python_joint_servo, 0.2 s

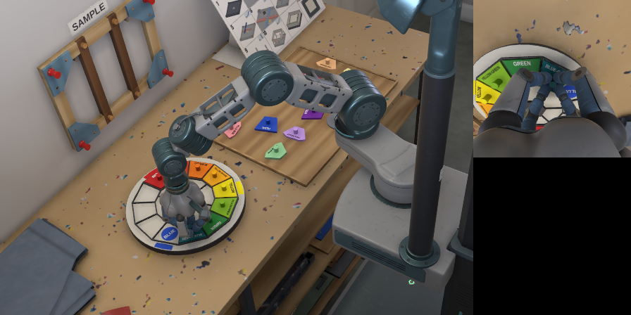R joints 19 -74 47 78 0 55 24, 488 331 46, 0 0 -100, 86 51 0, 11, tips 0 -14 157, 16 0 157, 0 16 157, -15 0 156. Torso joints 576. Base. Camera -376 1017 1388, 48 -50 -72, -80 -58 -13
arm.servo_j([0.329, -1.287, 0.813, 1.369, 0.002, 0.961, 0.421])
arm.gripper.move(0.011)
arm.move_thumb(0.000, -0.014, 0.157)
arm.move_index(0.016, 0.000, 0.157)
arm.move_middle(0.000, 0.016, 0.157)
arm.move_ring(-0.015, 0.000, 0.156)
torso.move(0.576)
base.move(0.000, 0.000, 0.000)

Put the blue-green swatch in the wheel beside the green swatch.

arm.servo_j([0.324, -1.283, 0.785, 1.368, 0.002, 0.990, 0.421])
arm.gripper.move(0.022)
arm.move_thumb(0.000, -0.022, 0.157)
arm.move_index(0.023, 0.000, 0.157)
arm.move_middle(0.000, 0.023, 0.157)
arm.move_ring(-0.022, 0.000, 0.156)
